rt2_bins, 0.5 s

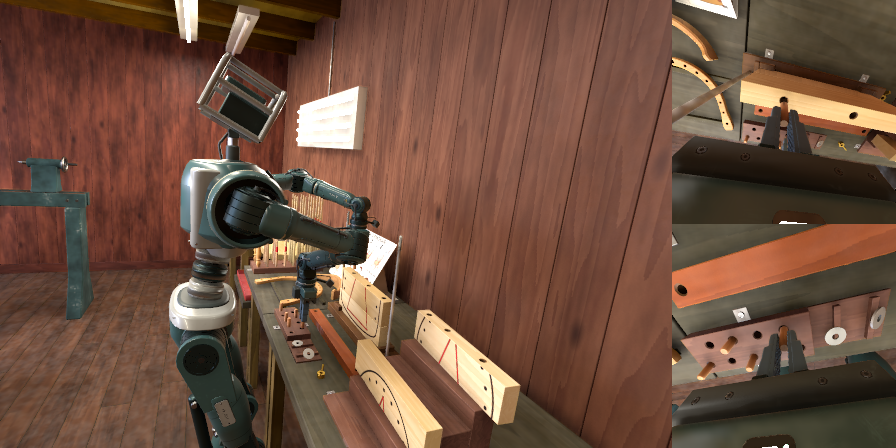R 296 101 70, -2 1 -100, 1 -100 -1, 11. L 507 168 262, 0 0 -100, 1 -100 0, 11. Base. Camera -55 -1059 653, 35 92 -19, 94 -34 8

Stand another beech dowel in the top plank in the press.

0 170 90 187 127 127 81 255 128 128 110 128 128 128 255 128 128 128
